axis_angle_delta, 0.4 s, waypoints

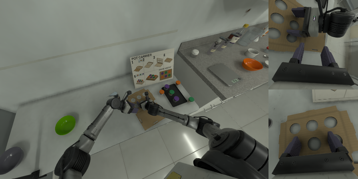R 454 -316 25, 76 -11 -64, -14 -99 0, 81. L 419 -197 117, -41 -65 -64, -89 13 44, 52. Base. Camera 215 -42 788, 42 -32 -85, -61 -79 0

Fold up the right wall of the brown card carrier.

right position: -2.7 1.4 0.0; rotation: -0.01 0.00 1.00 15.5; gripper: 7.0
left position: 0.0 -0.1 0.0; rotation: 0.05 -0.42 -0.91 0.1
base: 0.0 0.0 0.0
